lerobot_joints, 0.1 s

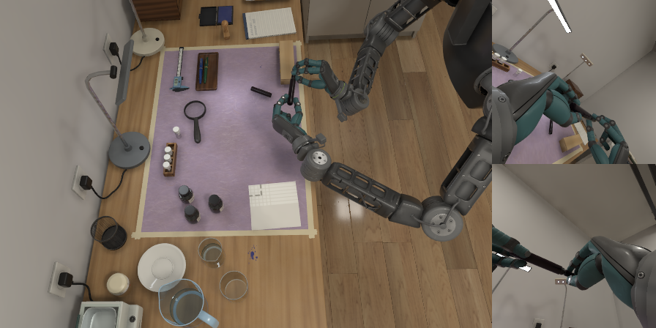R joints 27 14 -68 99 -95 -85 101, 531 -23 254, 98 -19 0, -4 -21 98, 8, tips 15 34 124, 23 54 126, 6 58 124, -10 43 56. L joints 27 39 -31 97 125 -37 11, 555 79 253, -22 -98 -3, -97 22 -7, 11, tips 15 -32 124, 24 -61 125, 6 -55 125, -10 -41 61. Torso joints 375. Base. Camera 624 814 1243, 6 -47 -88, -100 0 -7
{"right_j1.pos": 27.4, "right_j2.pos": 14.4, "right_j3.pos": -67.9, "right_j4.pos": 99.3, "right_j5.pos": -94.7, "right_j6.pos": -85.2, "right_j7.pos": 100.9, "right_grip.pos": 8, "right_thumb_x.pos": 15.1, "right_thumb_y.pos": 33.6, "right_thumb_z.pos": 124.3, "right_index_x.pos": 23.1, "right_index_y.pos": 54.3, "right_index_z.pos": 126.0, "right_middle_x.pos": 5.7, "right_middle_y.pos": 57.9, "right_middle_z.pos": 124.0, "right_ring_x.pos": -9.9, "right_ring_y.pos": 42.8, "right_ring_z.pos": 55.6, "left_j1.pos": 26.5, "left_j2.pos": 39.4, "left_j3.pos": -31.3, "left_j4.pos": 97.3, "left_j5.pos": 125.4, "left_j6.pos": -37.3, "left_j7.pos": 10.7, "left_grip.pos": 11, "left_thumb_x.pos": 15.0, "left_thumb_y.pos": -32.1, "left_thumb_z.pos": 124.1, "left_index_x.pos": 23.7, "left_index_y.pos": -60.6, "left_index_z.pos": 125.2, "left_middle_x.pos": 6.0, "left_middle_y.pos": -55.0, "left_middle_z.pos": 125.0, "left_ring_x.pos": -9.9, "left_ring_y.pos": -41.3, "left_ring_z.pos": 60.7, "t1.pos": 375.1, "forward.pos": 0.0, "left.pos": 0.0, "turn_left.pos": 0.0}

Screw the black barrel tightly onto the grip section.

{"right_j1.pos": 27.5, "right_j2.pos": 14.3, "right_j3.pos": -67.9, "right_j4.pos": 99.2, "right_j5.pos": -94.7, "right_j6.pos": -85.1, "right_j7.pos": 101.0, "right_grip.pos": 0, "right_thumb_x.pos": 18.9, "right_thumb_y.pos": 47.6, "right_thumb_z.pos": 120.1, "right_index_x.pos": 21.1, "right_index_y.pos": 44.0, "right_index_z.pos": 122.0, "right_middle_x.pos": 5.5, "right_middle_y.pos": 55.2, "right_middle_z.pos": 122.9, "right_ring_x.pos": -10.0, "right_ring_y.pos": 42.8, "right_ring_z.pos": 56.0, "left_j1.pos": 21.1, "left_j2.pos": 24.6, "left_j3.pos": -18.2, "left_j4.pos": 88.8, "left_j5.pos": 129.7, "left_j6.pos": -51.1, "left_j7.pos": -21.1, "left_grip.pos": 0, "left_thumb_x.pos": 15.8, "left_thumb_y.pos": -37.5, "left_thumb_z.pos": 122.7, "left_index_x.pos": 23.2, "left_index_y.pos": -57.9, "left_index_z.pos": 124.4, "left_middle_x.pos": 5.8, "left_middle_y.pos": -54.0, "left_middle_z.pos": 124.9, "left_ring_x.pos": -9.9, "left_ring_y.pos": -41.3, "left_ring_z.pos": 61.3, "t1.pos": 375.0, "forward.pos": 0.0, "left.pos": 0.0, "turn_left.pos": 0.0}
